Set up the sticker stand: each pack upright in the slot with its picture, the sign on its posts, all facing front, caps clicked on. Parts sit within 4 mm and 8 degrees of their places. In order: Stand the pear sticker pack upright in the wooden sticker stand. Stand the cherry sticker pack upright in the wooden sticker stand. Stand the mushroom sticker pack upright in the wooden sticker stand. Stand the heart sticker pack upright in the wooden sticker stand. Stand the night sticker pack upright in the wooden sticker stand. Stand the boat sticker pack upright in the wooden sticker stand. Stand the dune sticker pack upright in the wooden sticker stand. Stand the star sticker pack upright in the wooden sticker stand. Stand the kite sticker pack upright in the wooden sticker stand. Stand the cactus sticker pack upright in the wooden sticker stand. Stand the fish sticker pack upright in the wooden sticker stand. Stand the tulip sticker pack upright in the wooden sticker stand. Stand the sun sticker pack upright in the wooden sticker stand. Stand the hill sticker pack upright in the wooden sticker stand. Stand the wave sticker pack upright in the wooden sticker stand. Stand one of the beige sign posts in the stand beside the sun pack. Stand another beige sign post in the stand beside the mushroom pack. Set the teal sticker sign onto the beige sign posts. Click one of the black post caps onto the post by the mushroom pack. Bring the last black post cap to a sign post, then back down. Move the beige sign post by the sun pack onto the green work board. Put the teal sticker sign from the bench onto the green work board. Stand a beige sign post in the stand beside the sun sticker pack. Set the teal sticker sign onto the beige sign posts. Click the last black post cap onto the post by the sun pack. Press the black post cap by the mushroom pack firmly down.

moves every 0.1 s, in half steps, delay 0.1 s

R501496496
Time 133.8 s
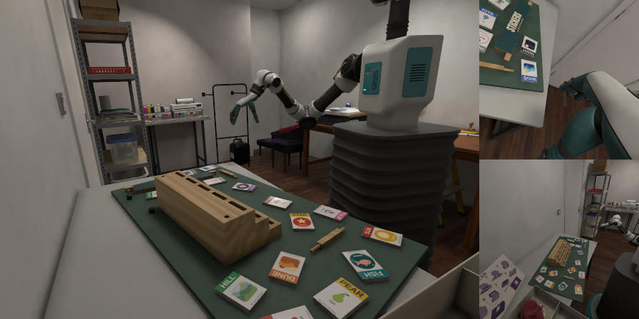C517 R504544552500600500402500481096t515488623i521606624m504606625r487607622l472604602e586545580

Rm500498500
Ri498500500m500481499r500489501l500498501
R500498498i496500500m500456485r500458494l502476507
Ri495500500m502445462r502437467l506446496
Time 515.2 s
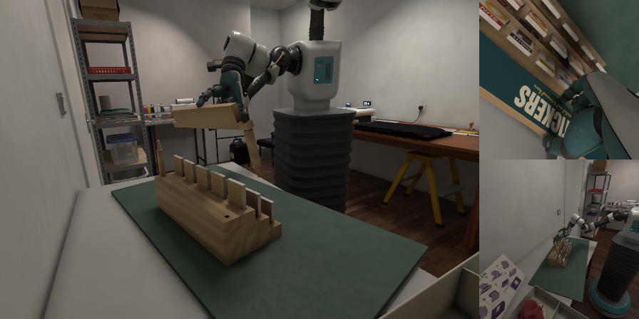C517 R475517409440530426530594514032t514516624i515580625m506545563r490543556l478541551e489526499

R463476474484500537500
R466498479489500534500t502523496i502476496
R474530487493500527500
R483562494495500519500
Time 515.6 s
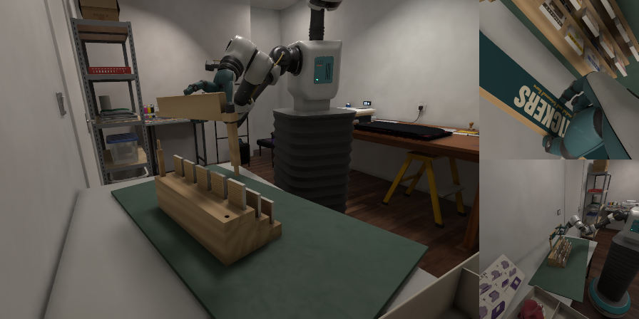C517 R468513404436509424508600505032t514516624i514580625m506545563r490543556l478541551e493530500

R492574498497498512500
R500564502
R501538502t502521496i503476496
R503516503
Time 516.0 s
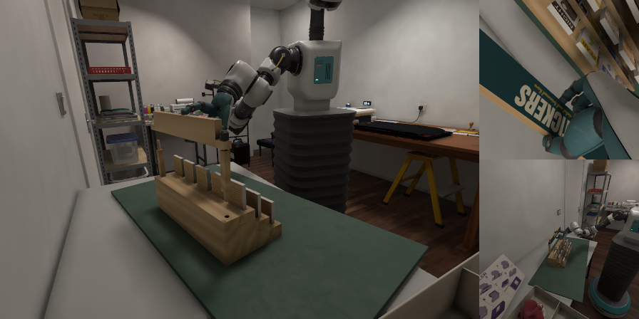C517 R466526403436503423501600503031t515517624i514581626m506545563r490543556l478541551e495536506

hold
hold
hold
R501504502
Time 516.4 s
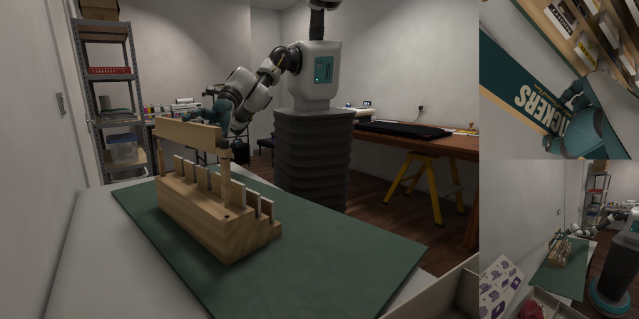C517 R466528403436503423501600503031t515516624i514581626m506545563r490543556l478541551e495536506

R503512503500502500500
R503516503
R503510503
R503504503
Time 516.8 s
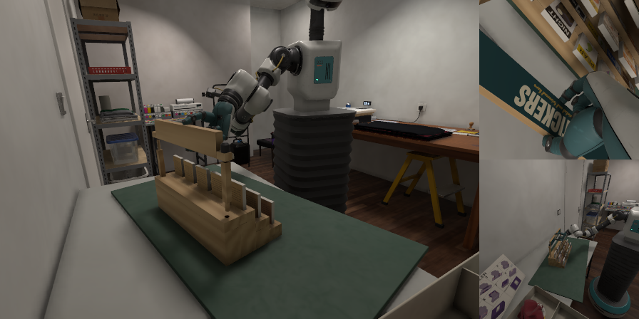C517 R466531403436503424501600503031t515516624i514581626m506545563r490543556l478541551e496537507

R503500503
hold
hold
hold
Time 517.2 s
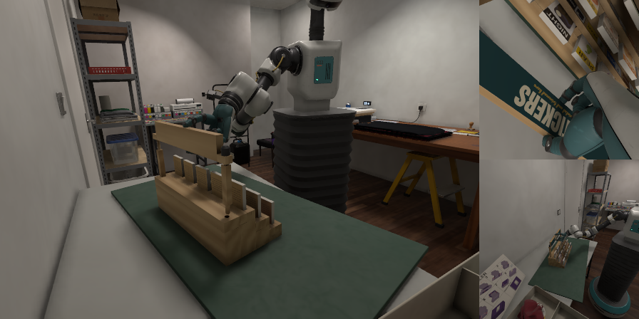C517 R466531403436503424501600503031t515516624i514581626m506545563r490543556l478541551e496537507

hold
hold
hold
hold
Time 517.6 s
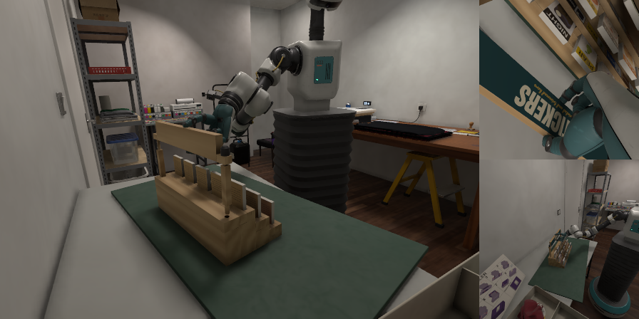C517 R466531403436503424501600503031t515516624i514581626m506545563r490543556l478541551e496537507

R501498502
R501500502
R501504504
R501504502
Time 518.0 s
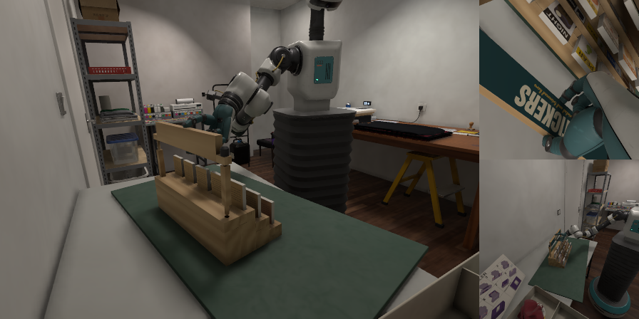C517 R466532403436503424501600503031t515516624i514581626m506545563r490543556l478541551e496538507

R501506502
R501508502
R503510503
R504510501
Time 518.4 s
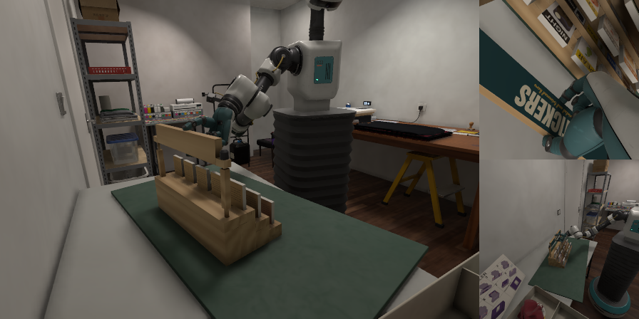C517 R466534404435503424501600503031t515516624i514581626m506545563r490543556l478541551e496538508

hold
hold
hold
hold
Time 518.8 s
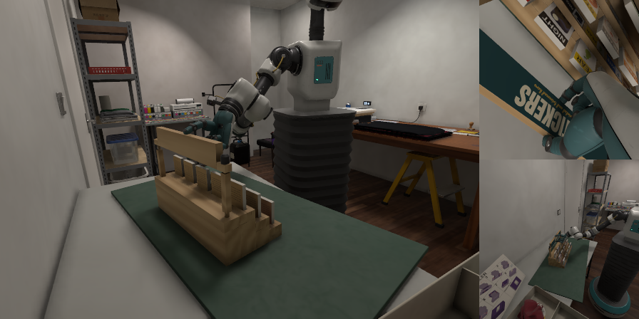C517 R466535403436503424501600503031t515516624i514581626m506545563r490543556l478541551e496539508

hold
R501500502t501522495
R500506502
R500512502
R500512502500502498500t501524495i503472494
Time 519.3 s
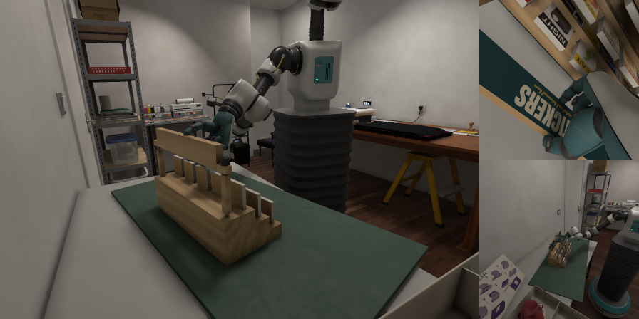C517 R465537403435503424501600503031t514517624i514581626m506545563r490543556l478541551e496539509

R502508500t502525494i504471493
R502504500
R502502500t501524495i503473495
R501500502
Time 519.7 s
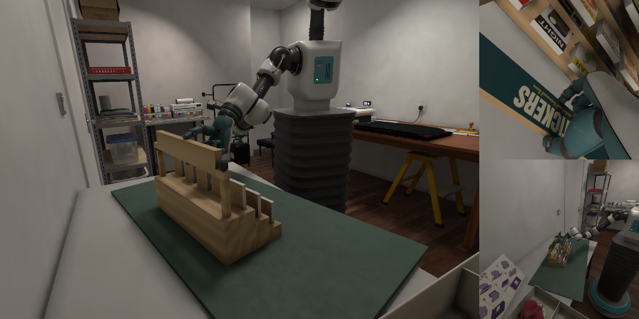C517 R465539403435504424502600503031t515516624i516580625m506545563r490543556l478541551e497540509

hold
Rt501523495i502475495
Ri503476495
Rt501522496i503477496
Rt501521496
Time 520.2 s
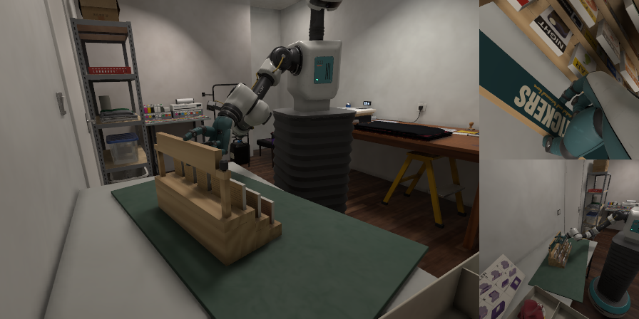C517 R465539403435504424502600503032t515516624i515580626m506545563r490543556l478541551e497540509

Rt501522496
Rt500512498i501487498
Rt500501500i500499500
R503498503502502500500t500498500i500502500
Rt500496500i500503500
R505496503500504500500t500491500i500506500m500499502r500499502l500499502
R508496508t500492500i500507500m500499506r500499504
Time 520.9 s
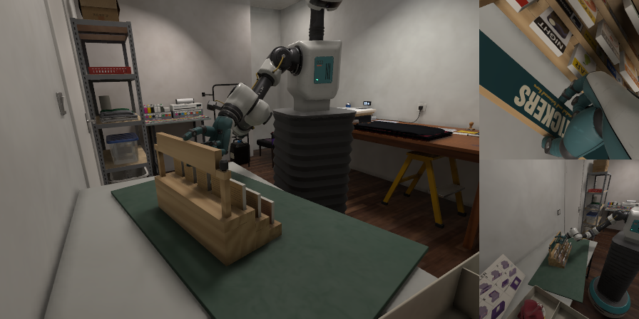C517 R465539403434505425502600504036t515513624i515584625m506545563r490543556l478541551e498540509

R514490516t500495500i500502500m500498507l501498505
R521480524499504496500m500499507r500499506l501499503
R520460526495508488500i500498500m500500505r500500504
R516438525489516479500m500501504r500501503l500500502
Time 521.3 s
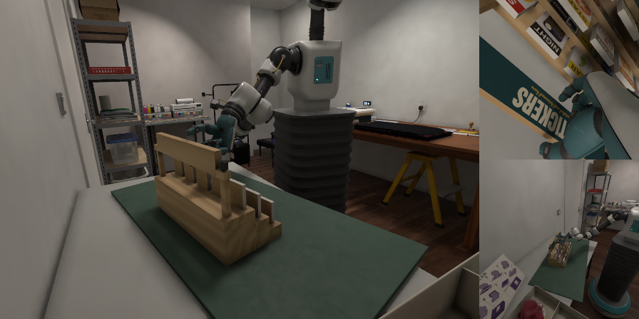C517 R468537407432505426504600503044t515507624i515587625m506543571r490541562l479539556e497540510

R505422520484524467500r500500502
R495414513480532456500r500500502l500500502
R482414508476538448500l500500502
R477420502474542448500r500499501
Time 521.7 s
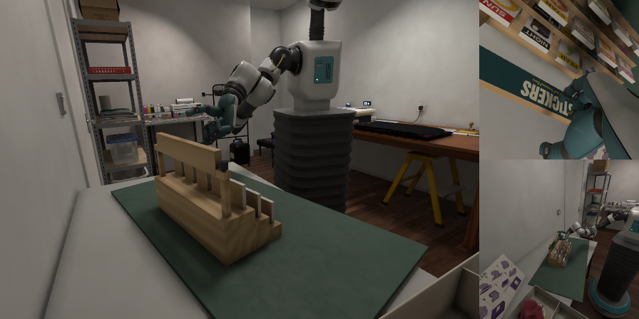C517 R468524410423515437527596490044t515506624i515587626m506544574r490541565l478539558e489530505

R473424501474542450500r500499501l501500501
R477436500476536457500
R481448501480528466500l501500501
R489464501487520478500
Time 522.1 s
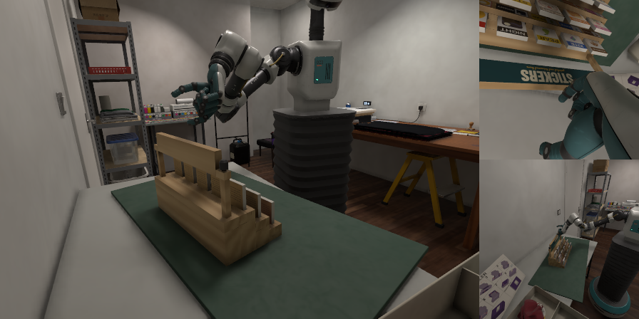C517 R462511411417533456550578463044t515506624i515587626m506544574r490540566l479539559e481518502

R493476502491512487500
hold
hold
R504496501500500500500
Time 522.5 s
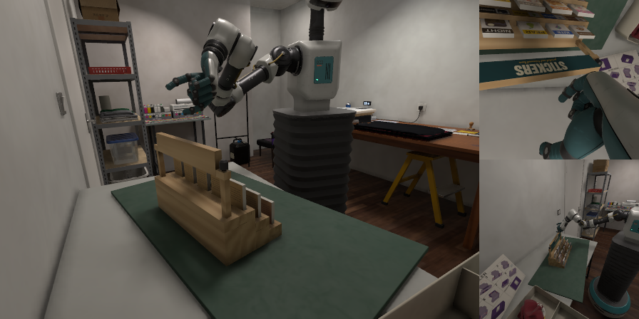C517 R461508411416536459553574457044t515506624i515587626m506544574r490540566l479539560e480515502

hold
hold
R502498500
Rt500499500i501502500m500500503
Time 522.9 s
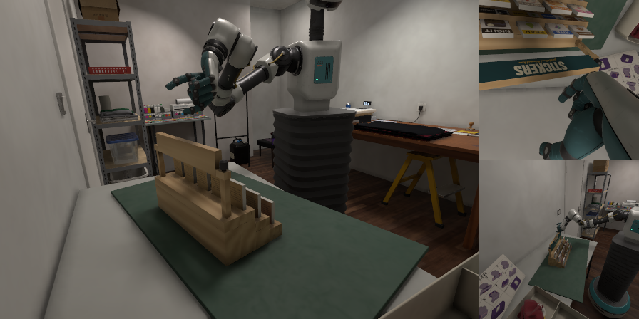C517 R461508411416537459553573457044t515506624i515587626m506544574r490540566l479539560e480515502

Rt500493501i503508501m499503520
Rt500487500i506513500m498524542
Rt501484498i506513499m500547544
Rt501488498i506511498m501551528
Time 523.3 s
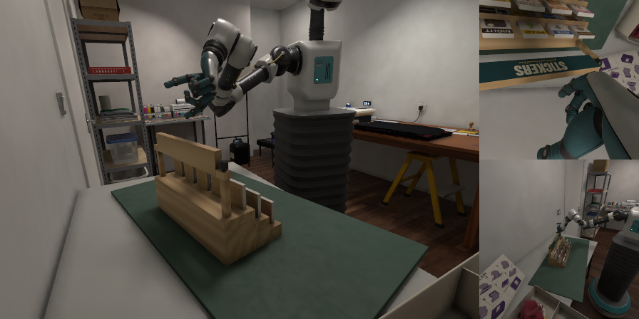C517 R461508411416536459553574457082t515492624i521601625m505576622r490540566l479539560e480515502

Rm502538509
Rm501521501
hold
hold
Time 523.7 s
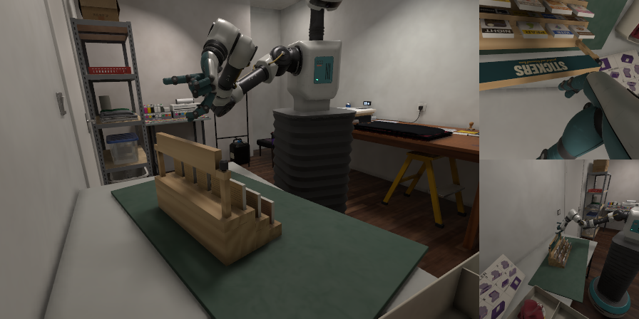C517 R461508411416536459553574457096t515487623i524606624m506605625r490540566l479539560e480515502

B503502495
B510506485
B518511473
B526515462
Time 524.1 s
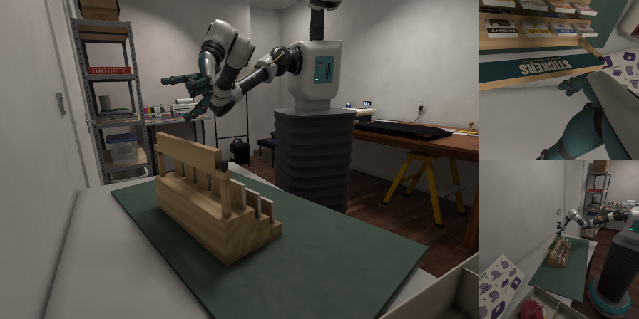C517 R457508415414536464551573454096t515487623i524606624m506606625r490540566l479539560e481515503

B534519452
B540522444
B545524436
R501498496 B548525431
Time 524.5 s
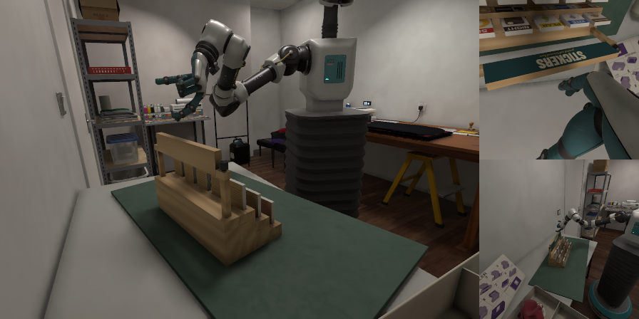C517 R450508421410536476544573448096t515487623i524606624m506606625r490540566l479539560e486516506

B551526427
B552527425
B552527425
B550526429
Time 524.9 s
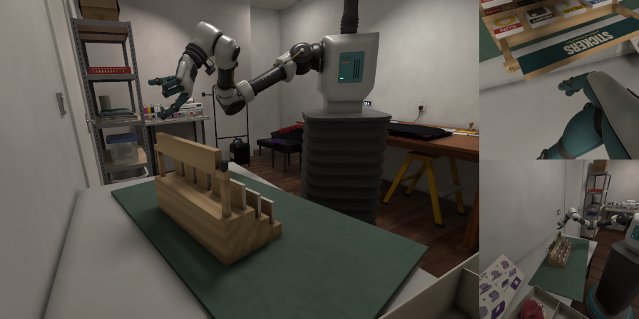C517 R439508434407536496531574440096t515487623i524606624m506606625r490540566l479539560e492515509

B546525434
B542523438
B537520446
B530516457
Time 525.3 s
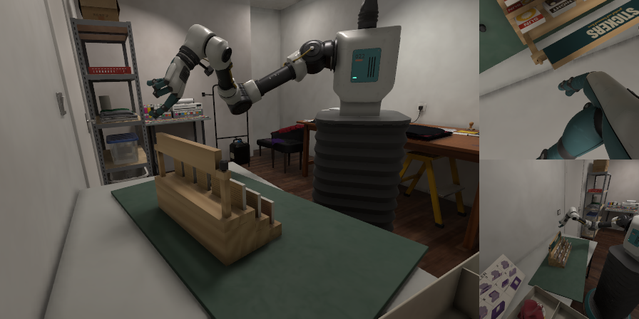C517 R432508445408536512520574435096t515487623i524606624m506606625r490540566l479539560e498515511

B523513467
B514509479
B506504490
hold
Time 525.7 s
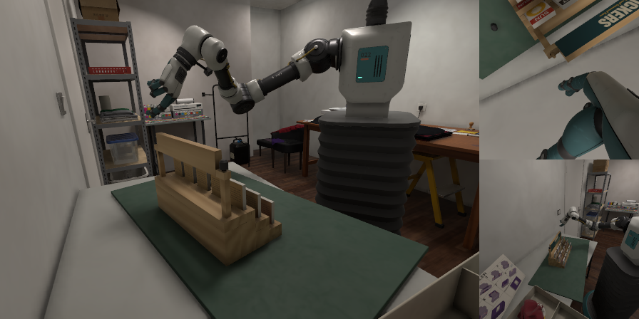C517 R430508451409536519516574434096t515487623i524606624m506606625r490540566l479539560e500515512

hold
hold
hold
hold
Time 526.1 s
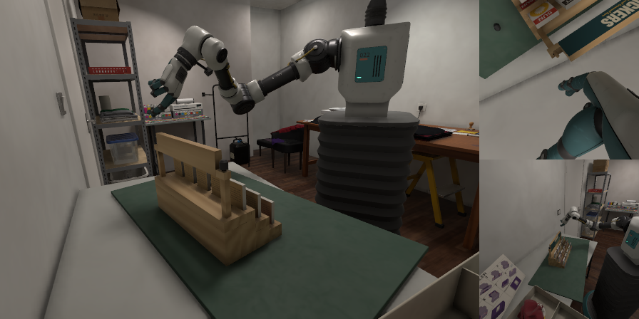C517 R430508452409537519516573434096t515487623i524606624m506606625r490540566l479539560e501515511

hold
hold
hold
hold
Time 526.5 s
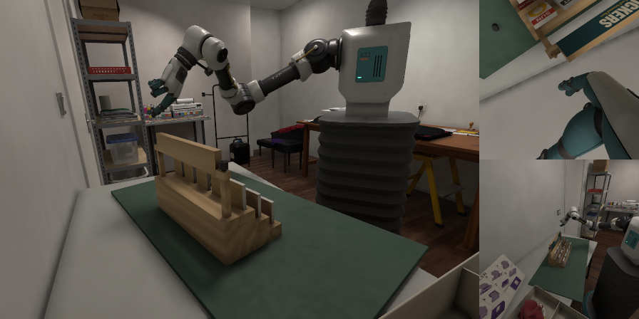C517 R430508451409536519516574434096t515487623i524606624m506606625r490540566l479539560e501515511

R502504500497504497500t500511501i500489501m500489500
R500512500491510496500t500512501i500488501m500488500
R497530503482520489500t500515501i500487500m500488500
R494544507475530485500t499513500i500489500m500488500
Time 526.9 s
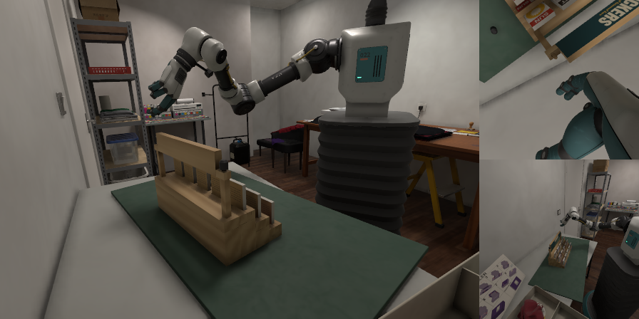C517 R430511452411541522514569429079t515500624i524593625m506594625r490540566l479539560e501515512

R491562510467540477500t500513500i500487500m500488500
R489572512461548474500t500512500i500487500m500488500
R486578513458552473500t500511500i500488500m500488500
R486580513457554474500t500510500i500489500m500488500
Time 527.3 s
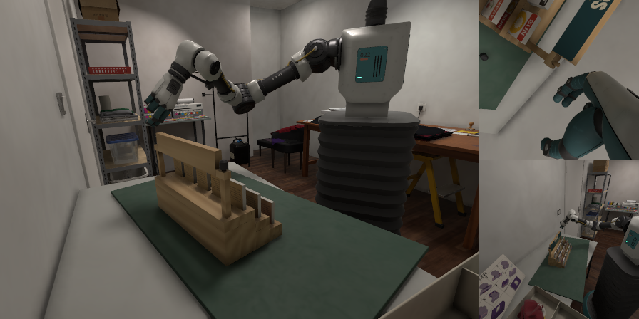C517 R427528455432564535497545411045t515517624i524576625m506577625r490540566l479539560e501515517

R486580513457554474500t500509500i500495500m500495500
R488580515456554472500t500502500i500496500m500495500
R488582515456554472500t500503500
R490586516455554474500i500497500
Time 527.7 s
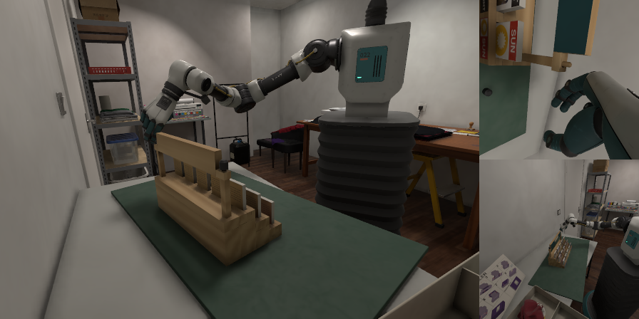C517 R426543457455582535473524407034t515522624i524571625m506571625r490540566l479539560e502514522

R492588514457554474500t501512497i499493498m500494498r500500498l500500498
R494590515457554474500t500504499i500498499m500498499r501500500l500500499
R496592515455552474500t500498500i500502500m500501500r500500501l500499500
R498590516457550476500m500503501l500500501
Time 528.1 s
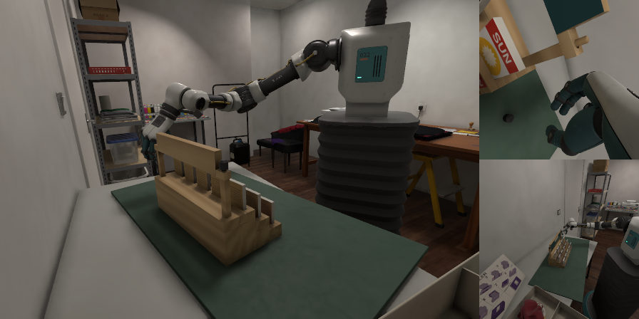C517 R425562459481596520444506418025t515527623i524567624m506568624r491540565l479539559e504517526

R500584516460546479500m500502501
R501574513467538485500
R502562509478526490500
R503550505487516495500
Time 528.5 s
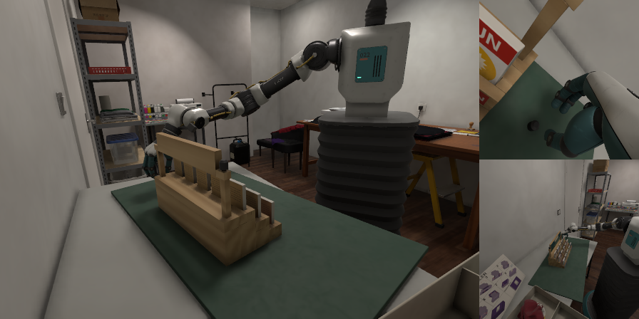C517 R425579462496600500424497436031t515524624i524570625m506570625r490540566l478539560e508521528

R504532501
R502518500498502500500
hold
hold
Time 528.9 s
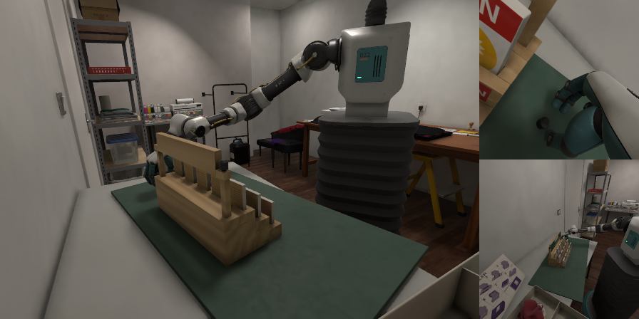C517 R425583462497600498422496437031t515524624i524570625m506570625r490540566l478539560e509524526

hold
R504504499
R504514499
R502524499
R502528499
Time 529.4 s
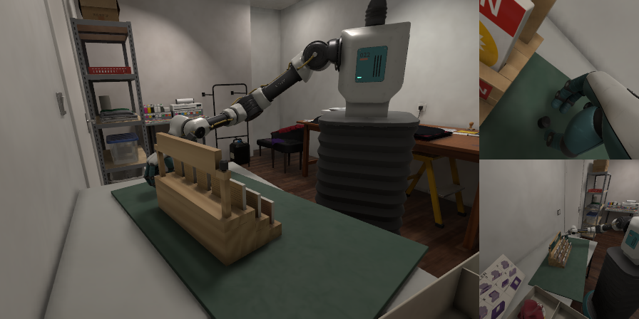C517 R425585462497600498422497437031t515524624i524570625m506570625r490540566l478539560e510526525

R502528499
R504524499
R502512499
R502506499
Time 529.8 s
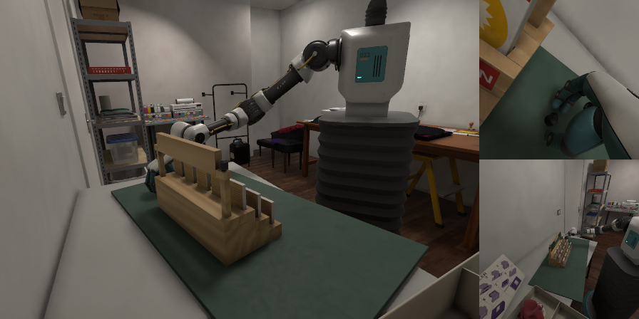C517 R425591461497600498422497437031t515524624i524570625m506570625r490540566l478539560e512529522

hold
hold
hold
Rt500505500i500496500m500494500
Rt500511500i500490500m500488500
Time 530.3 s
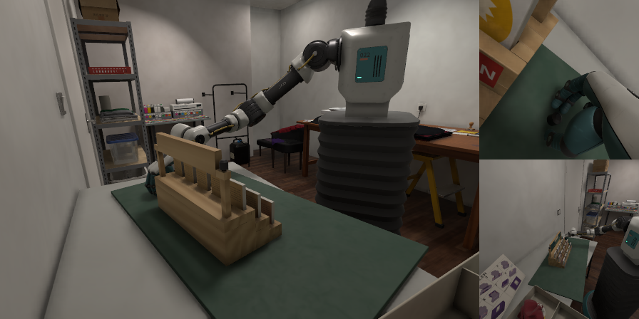C517 R425591461497600498422496437031t515524624i524570625m506570625r490540566l478539560e512530521

R504496501501500502500i500489500m500488500
Rt500509500i500491500m500495500
R502496499503500503500t500497500
R502496499t500504498i499499499m500497498r500500499
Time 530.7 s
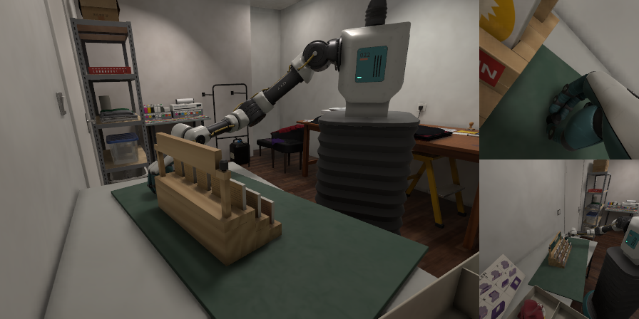C517 R425591461496600499422496437012t515533625i524560626m506560626r490540566l478539560e512530521

R502492499t502515494i498494497m499491496r500500497l501500498
R504482499t502521493i498494497m499490496
R503464497t502518494i499492497r500500497l501500497
R504446491502502499500r500500497
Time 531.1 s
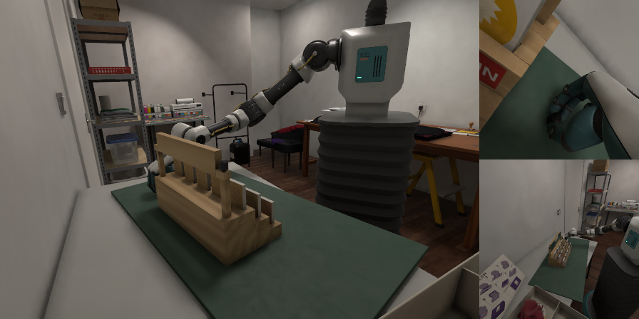C517 R425590461496600500422496437010t516534623i523560625m505558625r490540564l479539558e511529523

R503422480i499491497r500500497l501500498
R506402469503504497500t501517494r500500497l500500498
R506382460503506497500t501518493i498490496m500491495r500500497l500500498
R508368453505510497500t501519493m500490495l500500498
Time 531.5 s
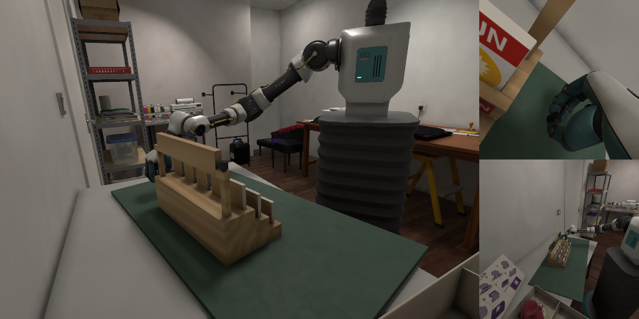C517 R425572456497600502421499439009t516534623i524559625m505557625r490540560l479539554e507523523

R513362450502510499500t501521492i498489496m500489495r500501497l500501498
R517360451500510500500t501522491l500501498
R518362455498510501500t502524490i497488495m500489494
R519364457497510503500r500501499l500501499
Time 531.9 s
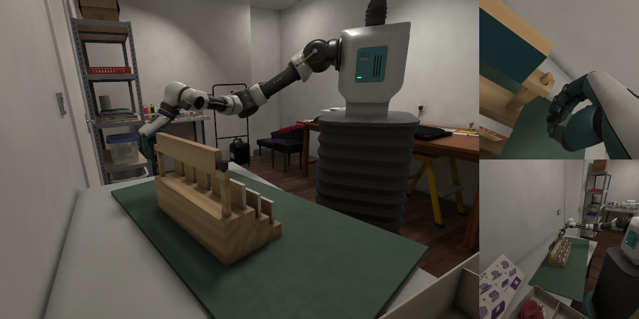C517 R428546447497600502417499445008t516535623i524559625m506557625r490541557l478540552e503519517

R529388458495506503500t500516494i498491497m500492496l500501499
R537420460496502501500t500515495m499493497r499501499
R535458468496500499500t500517494r499501499l500501499
R526484480t500516495
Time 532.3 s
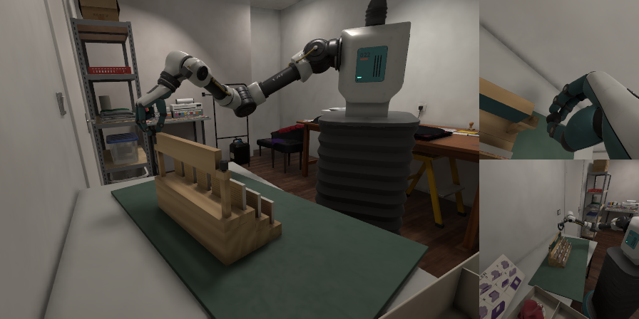C517 R433529439496600499415497447009t516534623i524560625m506557625r490542556l478542551e502518508

R515500491498500500500r500501499
R507506498
R502502500498500500500
hold
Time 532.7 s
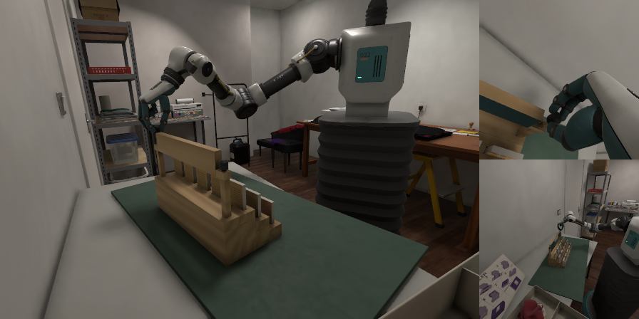C517 R435530438497600499415496447009t515534624i524560625m505557625r490543555l478542551e502519508

hold
hold
R504502499499500504500
R506508500500500508500
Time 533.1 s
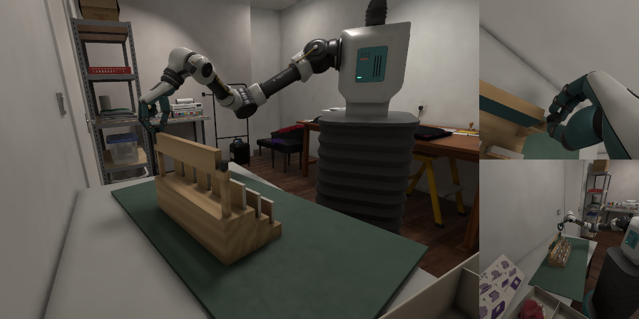C517 R435530438496600498415496447009t515534624i524560625m505557625r490543555l478542551e502519509

R508518502499500510500
R506522501
R504520501
R502514500
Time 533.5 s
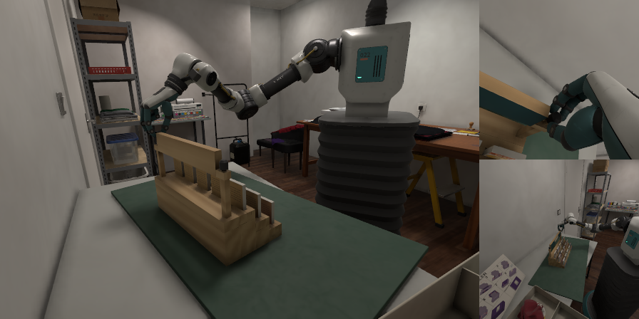C517 R435535438492600498415492447009t515534624i524560625m505557625r490543555l478542551e504521512

R502510500
R502508499
R504504499
hold
